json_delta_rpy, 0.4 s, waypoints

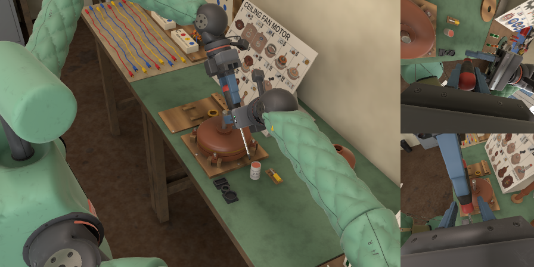R 579 38 217, 1 76 -64, 100 -2 0, 46. L 581 67 251, -3 -64 -77, -1 -77 64, 29. Camera 59 -757 963, 35 68 -65, 89 -46 -1

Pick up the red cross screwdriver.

{"right": {"position": {"x": 0.3, "y": -10.6, "z": 8.8}, "rotation": {"roll": 0.0, "pitch": 0.0, "yaw": -0.1}}, "left": {"position": {"x": 0.0, "y": 0.0, "z": 0.3}, "rotation": {"roll": -0.1, "pitch": -0.1, "yaw": 0.0}, "grip": 0.00}}
